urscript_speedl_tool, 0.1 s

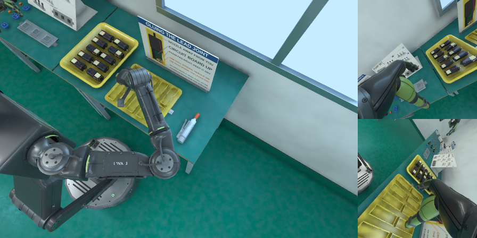R -205 806 461, 13 98 18, -84 1 55, 96, tips 15 -10 124, 23 101 125, 6 103 125, -10 40 66, -21 39 60. L -714 677 703, 1 100 -1, -55 0 -84, 96, tips 15 10 124, 23 -101 125, 6 -103 125, -10 -40 66, -21 -39 60. Base. Camera 1797, 0 93 36, 100 0 0

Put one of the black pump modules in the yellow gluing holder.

speedl(in_tool([0.006, 0.004, 0.018, 0.00, 0.00, 0.00]), a=5) # right
rq_move(59) # right
set_thumb([0.001, 0.032, 0.001]) # right
set_index([0.005, -0.020, 0.001]) # right
set_middle([0.000, -0.029, 0.000]) # right
set_ring([0.000, 0.000, 0.000]) # right
set_little([0.000, 0.000, 0.000]) # right
speedl(in_tool([0.031, -0.057, 0.245, 0.04, 0.21, 0.05]), a=5) # left
rq_move(59) # left
set_thumb([0.001, -0.032, 0.001]) # left
set_index([0.005, 0.020, 0.001]) # left
set_middle([0.000, 0.029, 0.000]) # left
set_ring([0.000, 0.000, 0.000]) # left
set_little([0.000, 0.000, 0.000]) # left
set_base([0.000, 0.000, 0.00])
